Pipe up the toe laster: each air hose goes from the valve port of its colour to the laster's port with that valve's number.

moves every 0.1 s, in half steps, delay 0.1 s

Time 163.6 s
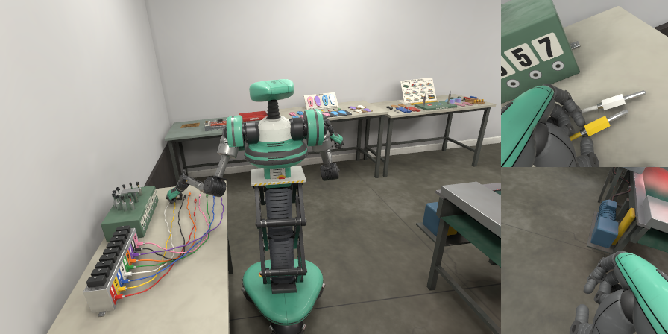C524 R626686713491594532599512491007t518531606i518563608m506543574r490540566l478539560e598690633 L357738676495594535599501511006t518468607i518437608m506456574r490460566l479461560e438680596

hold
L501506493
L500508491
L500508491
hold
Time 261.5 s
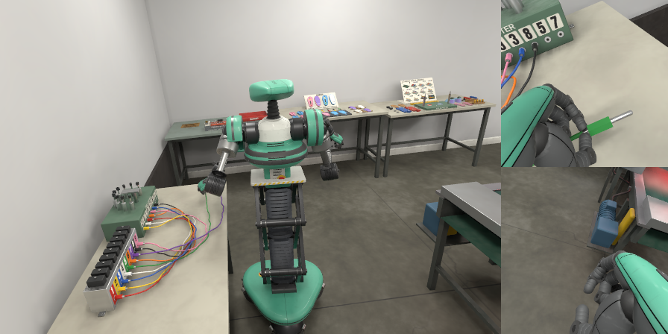C524 R626686713491594532599512491007t518531606i518563608m506543574r490540566l478539560e598690633 L407726675496594534599500511000t518463606i519446608m506455562r490457555l478458551e442667577

L427476491500492500500e476486500
L421476489502486499500e477492507
L426480489502476499500e487508515
L438484490502466499500e497524526
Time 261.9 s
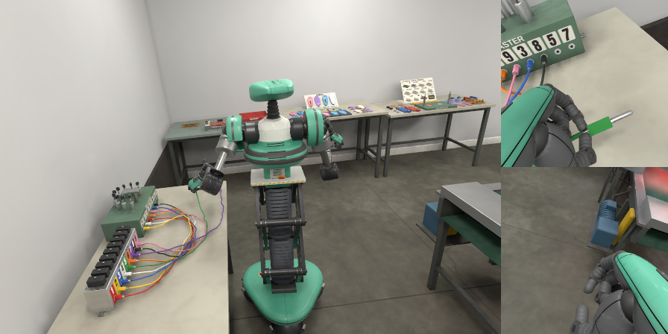C524 R626686713492594532599512491007t518531606i518563608m506543574r490540566l478539560e598690633 L391722673494594534598499521000t518463606i519446608m506455562r490457555l478458551e437666578

L446488490502462499500e498528532
L448492489502462499500e496528533
L450494488502462499500e495528536
L452496488502462499500e492526539
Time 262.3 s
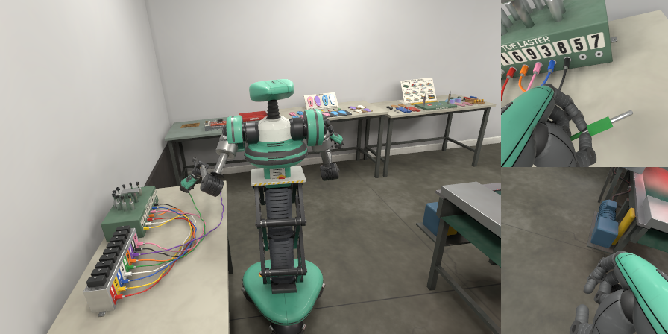C524 R626686713491594532599512491007t518531606i518563608m506543574r490540566l478539560e598690633 L379720670485593533588497548000t518463606i519446608m506455562r490457555l478458551e437672585

L453500489502462499500e491524542
L455502488502462499500e490522545
L457502489502462499500e490520545
L459506489501462497500e488518545
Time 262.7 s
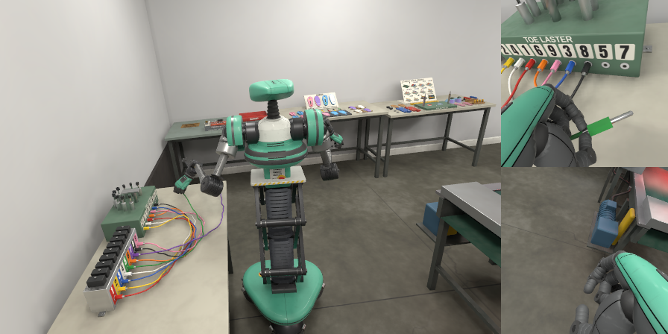C524 R626685713492594532599512491007t518531606i518563608m506543574r490540566l478539560e598690633 L368720667478593529570495571000t518463606i519446608m506455562r490457555l478458551e435677594

L460508490501462497500e488516548
L462510489502462499500e488516548
L464512490502462499500t502483490i504517489e488514548
L467514491502462499500t502486492i503514491e486510549
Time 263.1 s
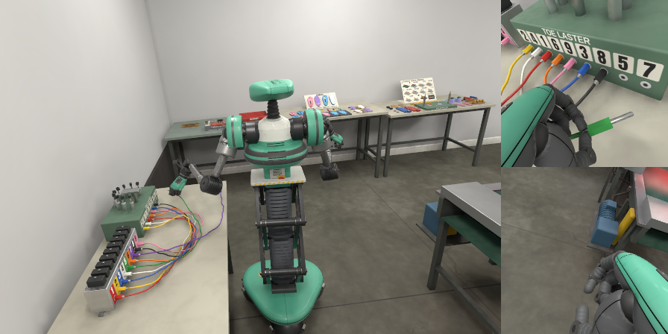C524 R626686713491594532599512491007t518531606i518563608m506543574r490540566l478539560e598690633 L360722665472593524547492588000t518463606i519446608m506455562r490457555l478458551e432681604

L468516493502462499500t502483490i504517489
L471518494502462499500t502486492i503514491
L473520495501462497500
L475522494501462497500t502483490i504517489
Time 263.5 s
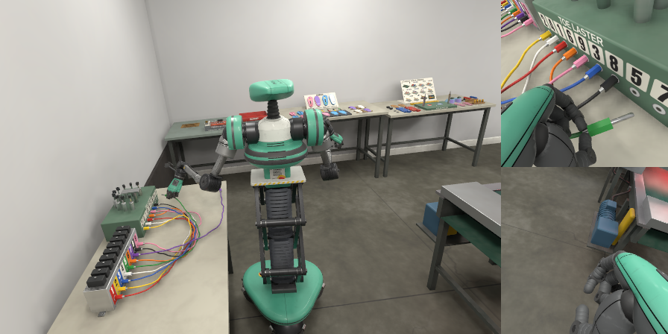C524 R626685713491594532599512491007t518531606i518563608m506543574r490540566l478539560e598690633 L353726663467593516520490598000t518463606i519446608m506455562r490457555l478458551e430682616

L477522498502464499500t502484491i503515490
L482522500502468499500t502485491
L487516500502476499500
L491510500500484500500
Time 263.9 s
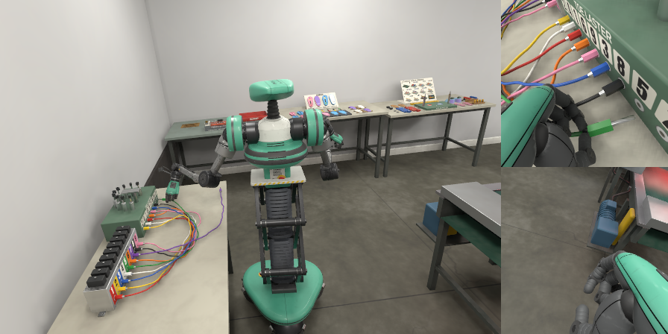C524 R626686713491594532599512491007t518531606i518563608m506543574r490540566l478539560e598690633 L348731662465593510496488599000t517463606i519446608m506455562r490457555l478458551e427681626

Lt502486492i503514491
L500500500500498500500
hold
hold
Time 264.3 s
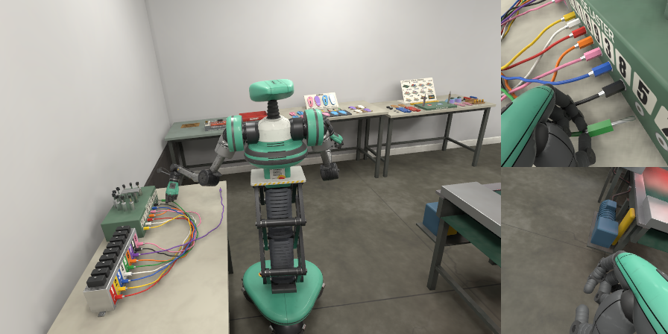C524 R626686713491594532599512491007t518531606i518563608m506543574r490540566l478539560e598690633 L348732662465593508493488599000t517463606i519446608m506455562r490457555l478458551e427681627

L497500493
L492500488
L493500490
hold
